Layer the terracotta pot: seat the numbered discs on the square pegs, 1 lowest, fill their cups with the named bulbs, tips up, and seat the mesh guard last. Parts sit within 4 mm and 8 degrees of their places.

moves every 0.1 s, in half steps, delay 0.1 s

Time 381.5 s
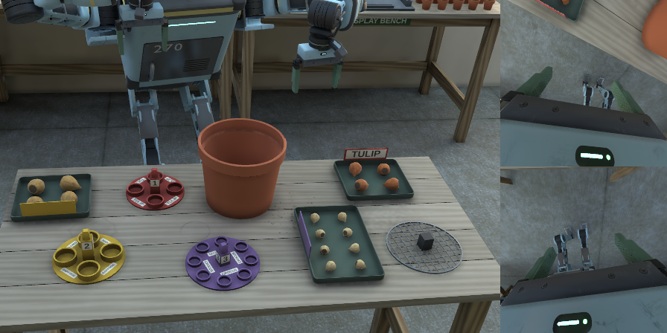C535 R434685651500600500406500466110e361646633 L555700635500600500406500467110e584656706

hold
R500494500e509516487 L500494500e502512496
R500480502e525536469 L500478500e503526490
R500466500e536540462 L500462500e501526486
R500454500e541530467 L500452500498500498500e496516484
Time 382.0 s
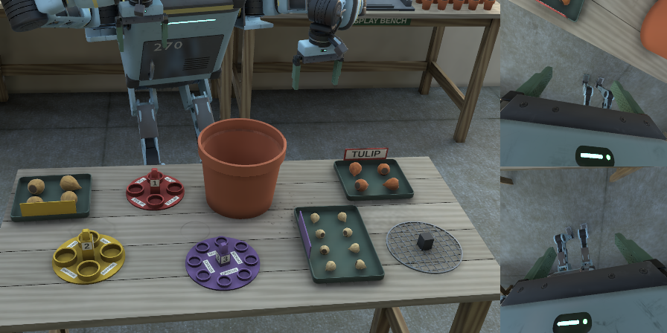C535 R434681652500600499406500466110e366651628 L555695635500600499406500467110e584660704

R498448500e544518475 L500446500e492506483
R498448500e535502486 L500448500e488500483
R500456500e514480499 L502458500e486498485
R502472500e499468506 L500474500502500500500e489492493
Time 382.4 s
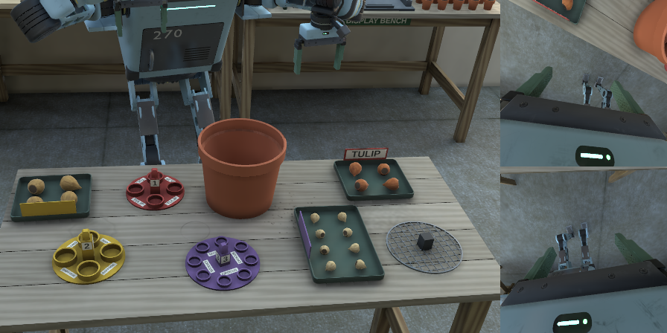C535 R434670652501600499406500467110e372653625 L555684635500600498406500467110e583661702

R500490498
R500500498 L500502498
hold
L500496500500500500500
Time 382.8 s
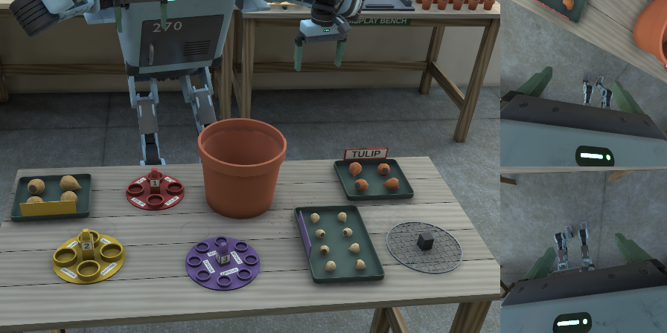C535 R434668651500600499406500466110e371650625 L555683635500600500406500466110e581660701

hold
hold
L500498500 B505501498
B515504494
B527507488
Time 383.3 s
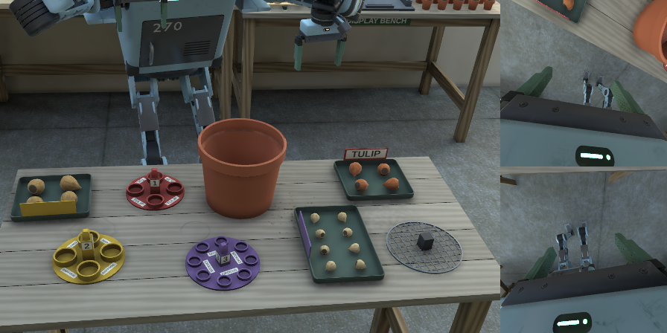C535 R434668651500600499406500467110e372649624 L555682634501600499406500467110e583660697

B538509483
B547511479
B554512476
B559513474
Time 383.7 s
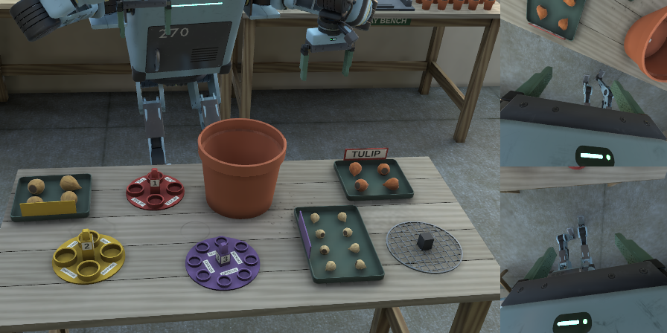C535 R439668639500600499404500471110e375649615 L558682616500600499404500471110e588660680

B562514473
B562514472
B559513473
B554512476
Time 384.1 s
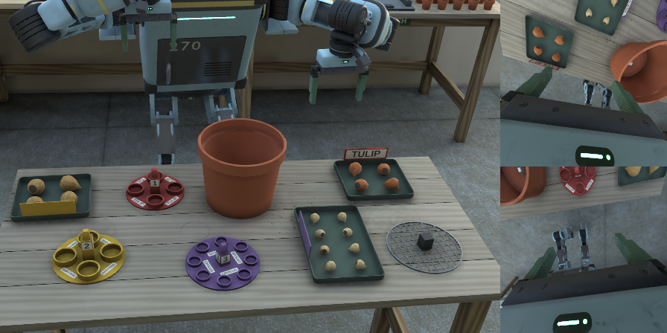C535 R445668613500600499402500480110e379649594 L562683579500600500402500480110e598660636

B546511480
B536509484
B526506488
B514503493
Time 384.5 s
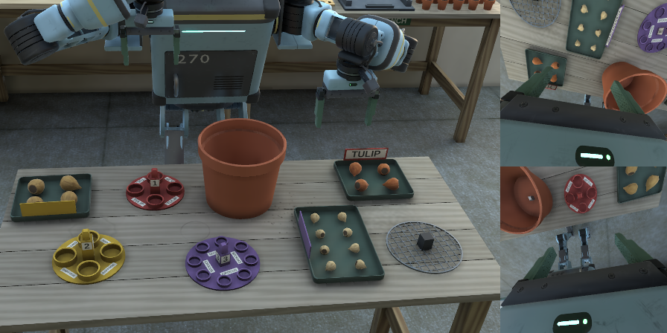C535 R448668596500600500401500486110e381649583 L563683556500600500401500486110e602660614

hold
hold
hold
hold
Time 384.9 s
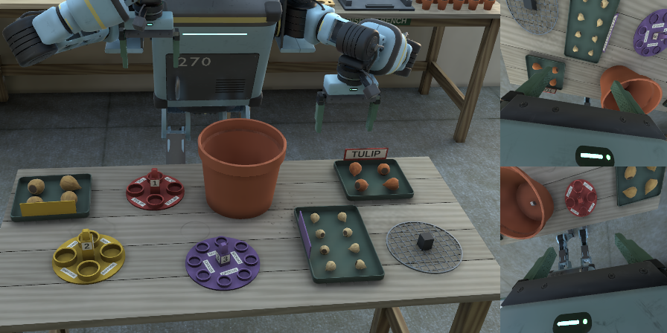C535 R448668596500600499401500487110e381649583 L562682554500600499401500487110e602660613

hold
hold
hold
hold
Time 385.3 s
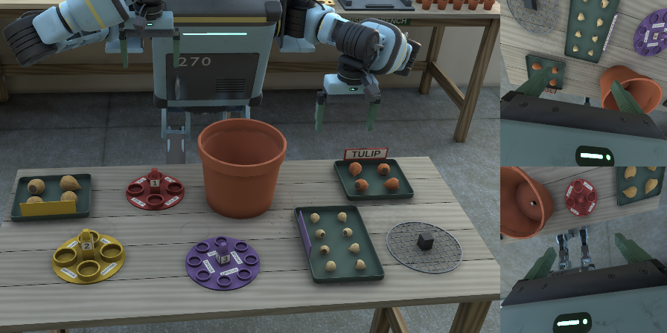C535 R448668595500600499401500487110e381649583 L563682554500600500401500487110e602660613

L500500498
L497502494498502500500
L495502490494504501500
L493504487490506499500
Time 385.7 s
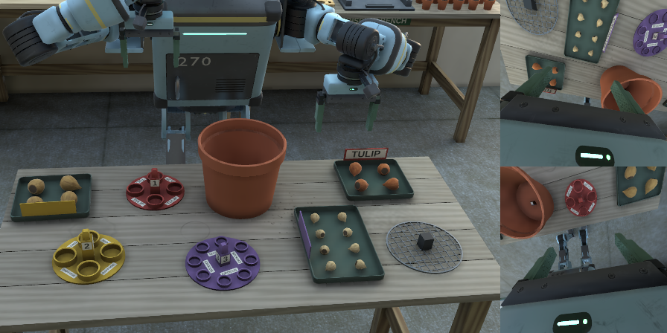C535 R448668595500600499401500487110e381649583 L562683553500600498401500488110e602660612

L492504483486508499500
L488506477484510500500
L485504471480512498500
L480504468478516498500
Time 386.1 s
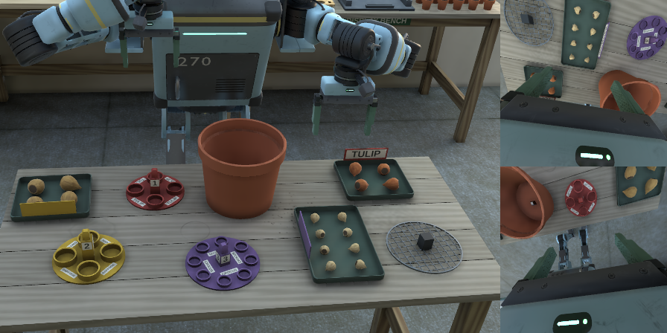C535 R448668595500600499401500487110e381649583 L560683549500599489400499493110e602661613

L478502464474520497500
L476500460469522495500
L471494457465524496500
L465490455463528496500
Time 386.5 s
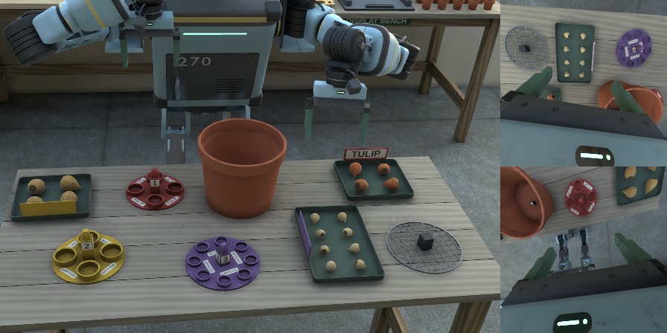C535 R448668595500600499401500487110e381649583 L555684540499594467401503510110e602663612

L459484456461532494500
L453478457457534491500
L448470461453536489500
L442464466451540489500e505508506
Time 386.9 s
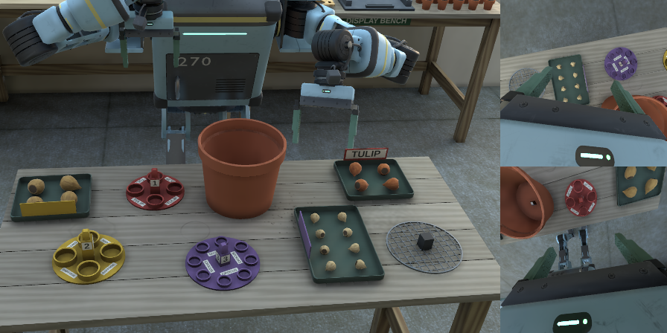C535 R448668595500600499401500487110e381649583 L545679531493580440406515531110e602666613

L437454471448542487500
L435448479446542484500
L438446486444540484500
L451442489442536484500
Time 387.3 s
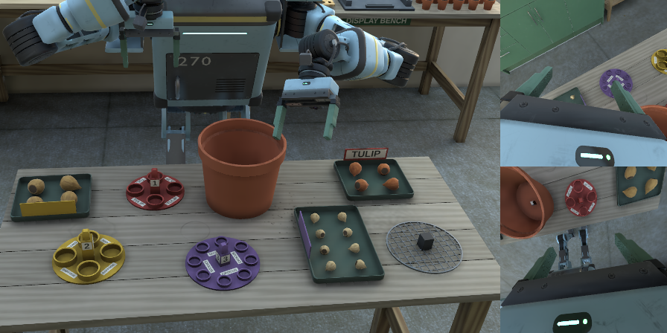C535 R448668595500600499401500487110e381649583 L531669525477553418422540548110e603668614

L467440489442530484500e516510516
L487444489444524484500e520506522
L507448487446520484500e523506526
L521452488448518481500e525506529
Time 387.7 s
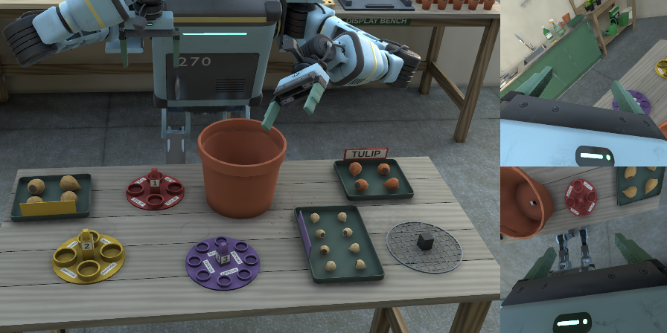C535 R448668595500600499401500487110e381649583 L526656523463519409439569539110e606670618

L525454493450516479500e525504531
L521450504452518479500e523494530
L512448517453522479500e523488530
L501448528455524477500e521480526
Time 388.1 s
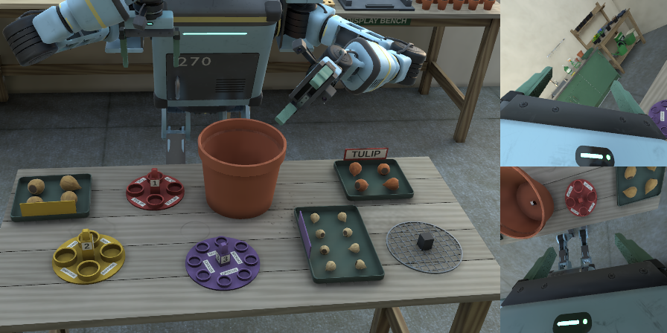C535 R448668595500600499401500487110e381649583 L530647522453494412453586519110e610670623

L492448537457528474500e519478524
L485458546463530470500
L485472552464532468500
L486486556470532465500e514478523
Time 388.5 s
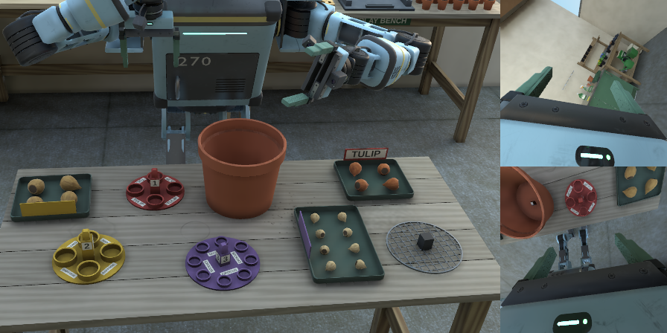C535 R448668595500600499401500487110e381649583 L528636532431479430476597494110e615663629

L490504557476532460500
L496520559477532456500
L502534560479530454500e513484525
L506548560481528450500e510490521
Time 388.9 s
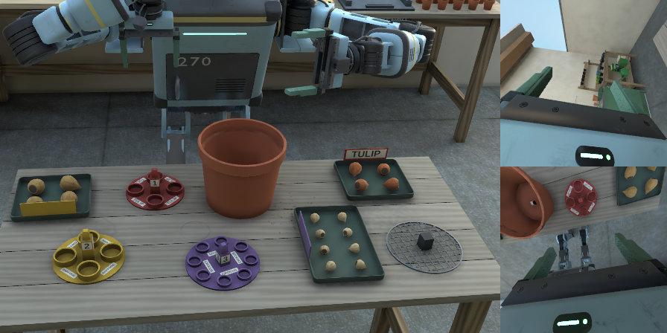C535 R448668595500600499401500487110e381649583 L527638544412492452503597478110e618659635

L513560561480530446500e510486523
L519570562480530442500e511484525
L525576564478530440500e508490521
L535582561477530438500
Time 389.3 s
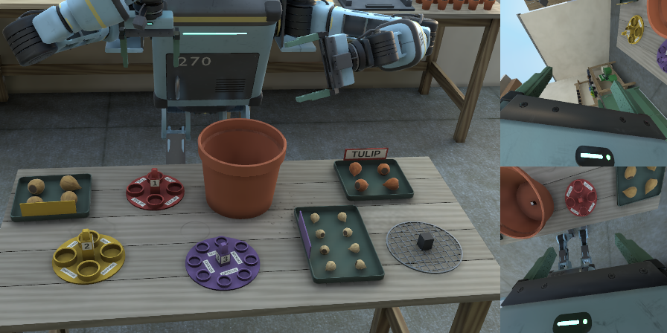C535 R448668595500600499401500487110e381649583 L531652558408524471535584459110e621656640

L544580556480530440500
L554578553484530441500
L561572548486528443500
L569566541488526445500
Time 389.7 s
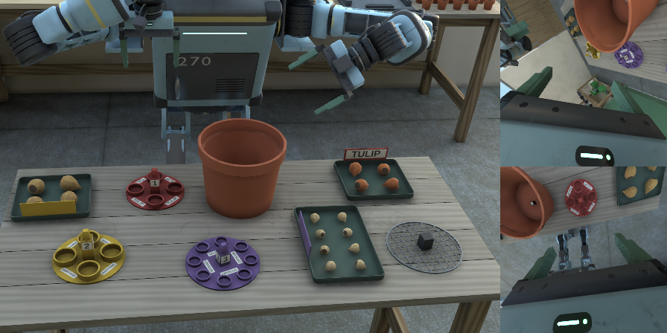C535 R448668595500600499401500487110e381649583 L542670570422560484555555438110e623655645

L574558536492524447500
L576550534496522448500
L576540532497518452500
L576532530499516456500
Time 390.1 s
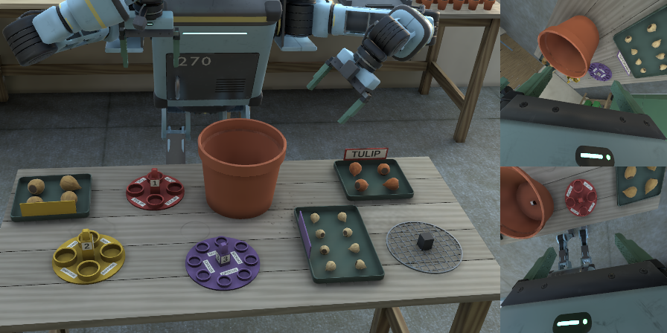C535 R448668595500600499401500487110e381649583 L556681577445583490560531426110e623654648

L571526527502514460500
L567520525502512464500
L563514523503510468500
L556508520503508472500
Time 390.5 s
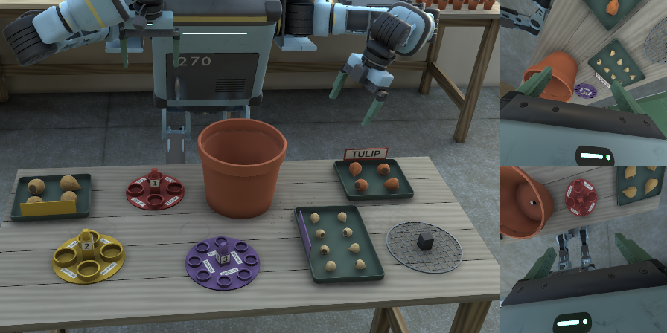C535 R448668595500600499401500487110e381649583 L574687584475597495558511419110e625654652

L548504519505506475500
L542504516504504477500
L536502514504504481500
L529500511502502486500
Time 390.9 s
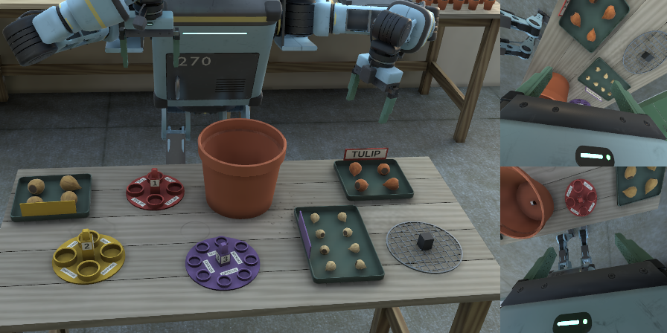C535 R448668595500600499401500487110e381649583 L584688587493600498555503417110e625654654

L521500508501502490500
L513500507501502492500
L506500503502500496500
hold
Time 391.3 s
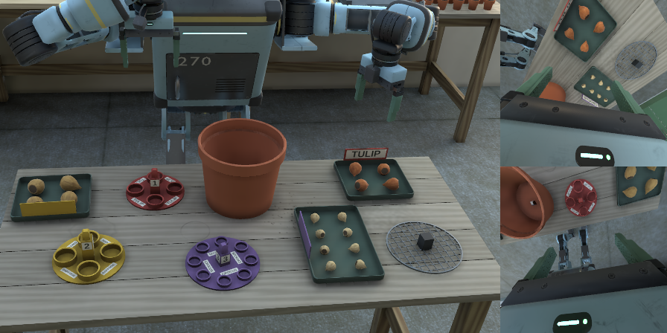C535 R448668595500600499401500487110e381649583 L588688589499600499554500416110e625654655

hold
R501570490502500500460e469510515 L500552500500500500460e498500500
R503638475504502502460 L500604500500500500460
R501648450508502501460e465546516 L500622500500500500460e504542516
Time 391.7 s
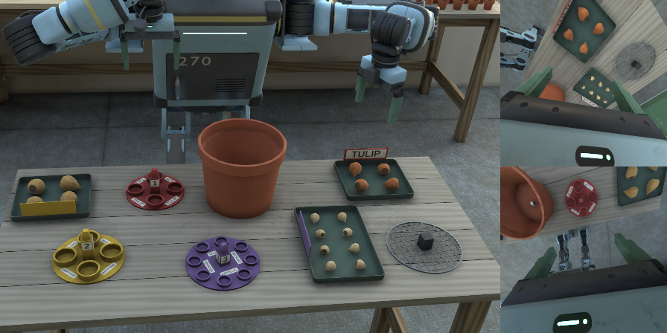C535 R448678594500600500401500487095e377654584 L589695589500600500554500416101e626655656

R505628431510500501460e477538510 L500618498500500500460
R503620433508500501473e494554503 L500618500500500500468
R503622449508500501500e500564500 L500618500
R501620472e498560504 L500608500
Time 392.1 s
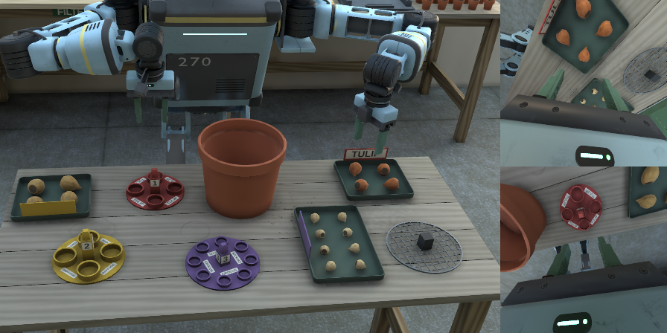C535 R449703582499600507401500487046e374662586 L588719589500600501554500416070e626662657

R499612490e497554508 L502592500
R500586500 L500560500
R500556500 L500532500
R500528500 L500510500
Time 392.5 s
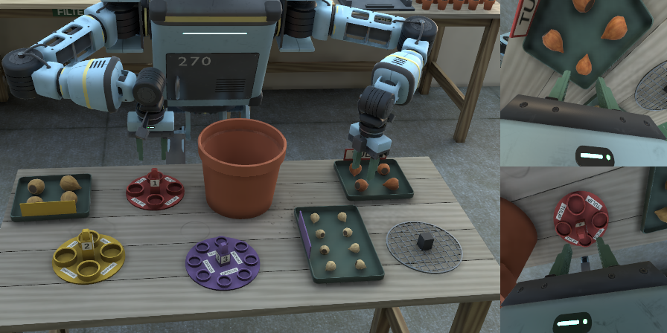C535 R449728579499600509401500487046e374675587 L588739589500600500554500416047e625666655

R500510500
hold
L500500500
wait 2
R500504500
